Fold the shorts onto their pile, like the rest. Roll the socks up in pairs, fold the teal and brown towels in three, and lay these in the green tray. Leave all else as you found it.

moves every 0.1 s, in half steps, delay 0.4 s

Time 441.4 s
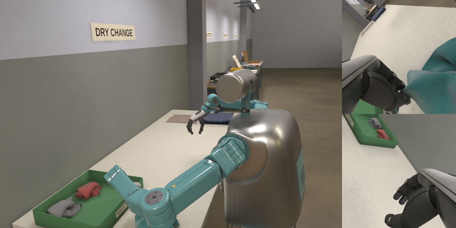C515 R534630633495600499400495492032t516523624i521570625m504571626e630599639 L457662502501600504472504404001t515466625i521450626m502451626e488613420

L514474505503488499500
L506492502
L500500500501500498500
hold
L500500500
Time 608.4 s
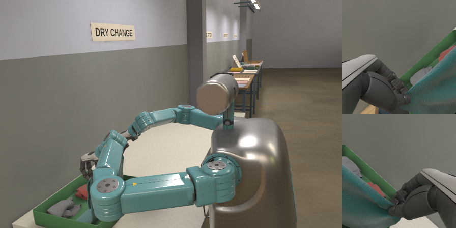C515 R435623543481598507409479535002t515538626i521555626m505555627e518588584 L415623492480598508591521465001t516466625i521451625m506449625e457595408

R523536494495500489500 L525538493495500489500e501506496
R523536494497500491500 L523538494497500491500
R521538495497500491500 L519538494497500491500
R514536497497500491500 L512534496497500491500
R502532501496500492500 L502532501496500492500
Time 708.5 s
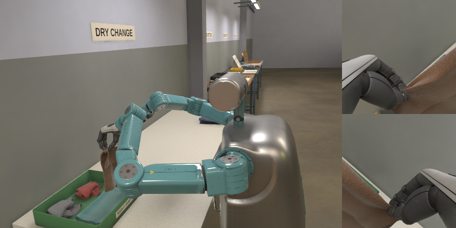C515 R448601557476597510409474534000t515537624i522551626m506551626e534581596 L430601510476597510590526466001t515459623i520442625m505444625e467596435

B500511500
L501500503499500502500 B500505500
hold
hold
hold
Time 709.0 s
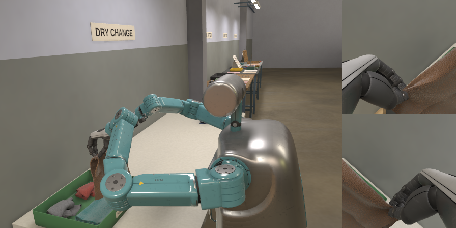C515 R442601544476597510409474534000t515537624i522551626m506551626e527581581 L424601496476597510590526466001t515459623i520442625m505444625e461596420

hold
hold
L500500500
hold
hold
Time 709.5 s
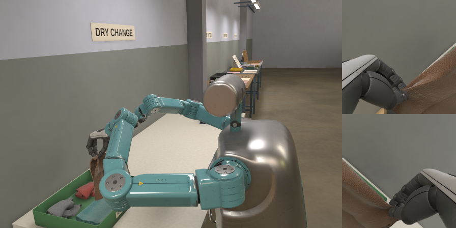C515 R442601544476597509410474534000t515537624i522551626m506551626e527581580 L424601496475596509590526466001t515459623i520442625m505444625e461596419

hold
R503508499 L503508499
R505516496 L505516496
R507522497501500503500 L506522495
R508524496 L506524495502500501500
R507526497 L507526497
R505526496 L507526497501500503500
R505528496501500503500 L505530496
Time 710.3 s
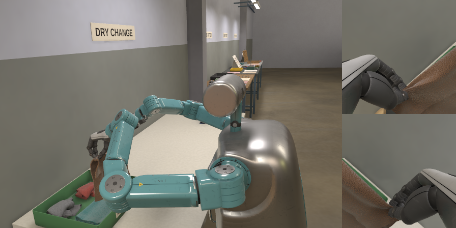C515 R443602543476597509410474534000t515537624i522551626m506551626e527582581 L425602496475596509590526466001t515459623i520442625m505444625e461597418

R505532496 L505532496
R504532498 L502534497
R503534499502500501500 L502532497501500503500
R501536498501500503500 L501536498
R501540498501500503500 L501538498502498501500
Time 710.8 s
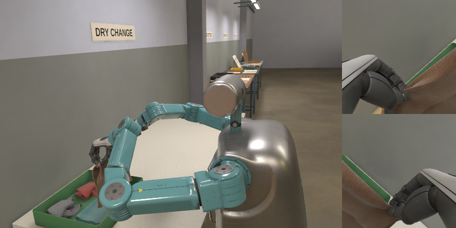C515 R444609542475596510410473534000t515537624i522551626m506551626e528586582 L426609495474596510590528466001t515459623i520442625m505443625e461602415

R497538501e504514505 L498540499502500501500
R496536502502500501500 L496536499501500503500
R492528502502500504500 L492528502502500504500e503510492
R487522505502500504500 L487520505502500504500
R476514510501500506500 L475514507502500504500m500509496
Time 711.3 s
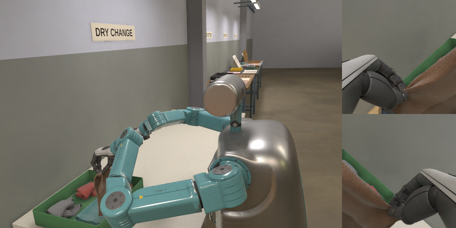C515 R445618542472596510411471534000t515537624i522551626m506551626e529591583 L427618494473596510589529466001t515459623i520442625m505443625e462608413

R467512513 L468512512502500504500
R462510513502500504500 L463512516501500506500
R462510513502500504500 L461512514501500506500
R467514513501500506500 L465512512502500504500
R470516511501500506500 L470514511502500504500
